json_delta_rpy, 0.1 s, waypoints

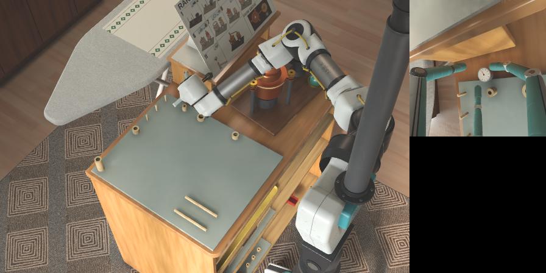R 717 -312 55, 44 -42 -80, -57 56 -61, 51, tips 0 -32 200, 27 16 200, -27 16 200. Base. Camera -146 678 1615, 37 -45 -81, -81 -58 -4

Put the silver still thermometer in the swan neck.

{"arm": {"position": {"x": 4.2, "y": -4.3, "z": -19.9}, "rotation": {"roll": -0.4, "pitch": -0.4, "yaw": -0.4}, "grip": 0.28, "thumb": {"thumb_x": 0.0, "thumb_y": 0.2, "thumb_z": 0.0}, "index": {"index_x": 0.1, "index_y": 0.0, "index_z": -0.1}, "middle": {"middle_x": 0.0, "middle_y": 0.1, "middle_z": -0.1}}, "base": {"forward": 0.0, "left": -0.2, "turn_left": 0.0}}
